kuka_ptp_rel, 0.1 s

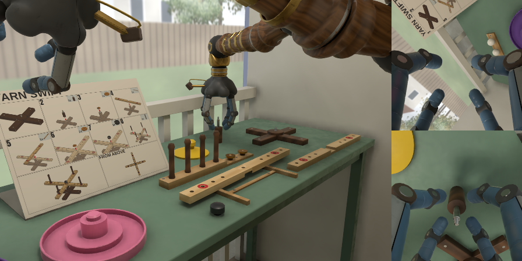R joints -13 32 50 61 -24 -83 66, 703 -395 72, 0 0 -100, -10 -100 0, 52, tips 0 -36 179, 36 0 179, 0 36 179, -36 0 179. L joints 71 -24 -21 138 35 -80 -42, 503 420 357, 81 0 -58, -57 -14 -81, 70, tips 0 45 179, 45 0 179, 0 -45 179, -45 0 179. Torso joints 632. Base. Camera -20 666 382, 60 -76 -25, -79 -62 0

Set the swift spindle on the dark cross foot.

R: PTP_REL {A1 0.55, A2 0.16, A3 -0.12, A4 -1.51, A5 -0.16, A6 1.22, A7 0.18}
R: GRIP(52.4)
L: GRIP(69.8)
